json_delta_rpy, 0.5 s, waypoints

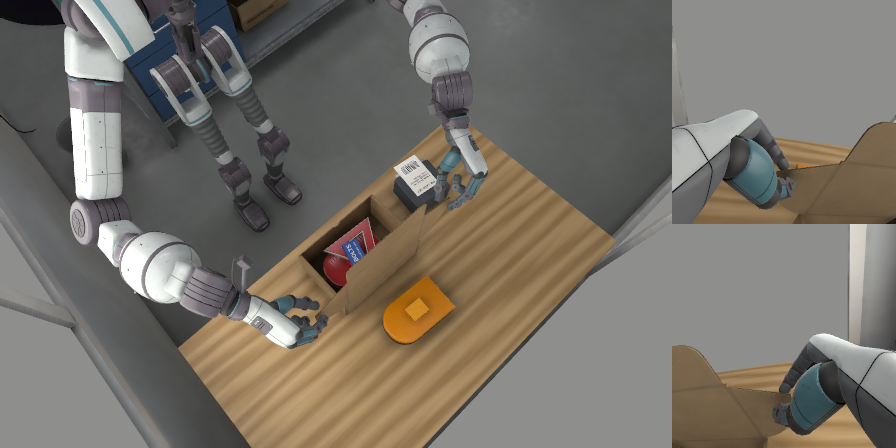R 821 -278 243, 17 69 -70, 97 -23 1, 5, tips 21 39 153, 24 75 155, 8 54 93. L 832 137 244, 13 -69 -71, -98 -19 0, 3, tips 22 -42 153, 24 -76 154, 9 -54 92. Base. Camera 1055 -359 1287, -32 23 -92, 68 73 -5

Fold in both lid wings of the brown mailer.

{"right": {"position": {"x": 0.3, "y": 0.4, "z": -0.6}, "grip": 0.03, "thumb": {"thumb_x": 0.1, "thumb_y": 1.5, "thumb_z": 0.4}, "index": {"index_x": 0.1, "index_y": -0.1, "index_z": 0.8}, "middle": {"middle_x": -0.1, "middle_y": 0.0, "middle_z": -0.3}}, "left": {"position": {"x": -0.1, "y": -0.4, "z": -0.4}, "rotation": {"roll": -0.2, "pitch": -0.2, "yaw": 0.2}, "grip": 0.04, "thumb": {"thumb_x": -0.1, "thumb_y": 2.0, "thumb_z": 0.4}, "index": {"index_x": 0.0, "index_y": 0.7, "index_z": 0.8}, "middle": {"middle_x": -0.3, "middle_y": 0.1, "middle_z": 1.8}}, "base": {"forward": -0.1, "left": 0.2, "turn_left": 0.0}}
